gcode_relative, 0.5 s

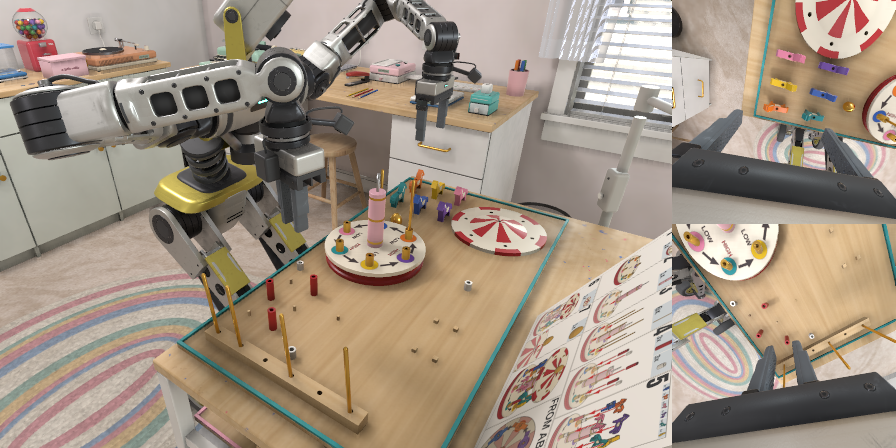R 411 -287 199, 3 3 -100, 95 -32 2, 24. L 384 270 185, 0 0 -100, 0 -100 0, 110. Base. Camera 793 -739 527, -49 72 -50, 83 56 0

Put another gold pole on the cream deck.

T1 G91 G1 X-20.5 Y-100.6 Z-20.0 A0.4 B-0.9 C6.7 S24.1
